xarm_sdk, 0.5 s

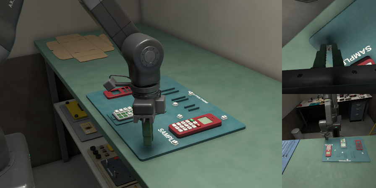R 458 -35 37, 0 0 -100, 48 88 0, 12. Base. Camera 197 -777 507, 29 87 -40, 94 -35 -6
arm.set_servo_cartesian([458.5, -34.6, 37.3, -180.0, -0.2, 151.1])
arm.set_gripper_position(91)
base.move(0.0, 0.0, 0.0)

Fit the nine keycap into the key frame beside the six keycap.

arm.set_servo_cartesian([454.3, 74.9, 48.5, -180.2, 0.0, 171.4])
arm.set_gripper_position(70)
base.move(-0.2, -0.1, 0.0)
